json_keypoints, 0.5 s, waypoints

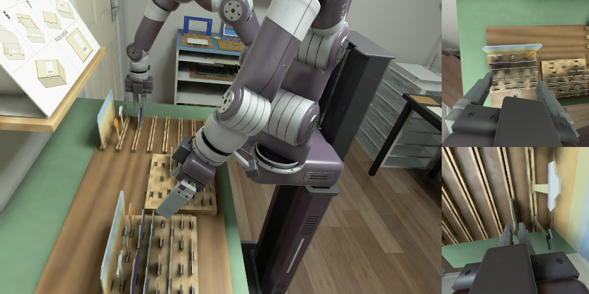R 447 -307 90, -1 1 -100, 100 0 -1, 16. L 302 317 262, 44 -11 -89, -24 -97 0, 94. Base. Camera 304 736 675, -15 -80 -58, -99 9 13
{"right": {"points": [448.3, -308.1, 210.1, 429.2, -307.4, 90.3, 465.7, -307.4, 90.0]}, "left": {"points": [249.2, 329.8, 369.3, 288.5, 261.6, 262.3, 316.2, 372.1, 262.6]}, "base": [0.0, 0.0, 0.000]}

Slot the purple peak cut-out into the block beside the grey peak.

{"right": {"points": [446.8, -307.3, 198.7, 428.7, -307.6, 78.7, 465.1, -307.6, 78.7]}, "left": {"points": [248.6, 330.5, 369.1, 287.9, 262.1, 262.2, 315.6, 372.7, 262.4]}, "base": [0.1, 0.0, 0.000]}
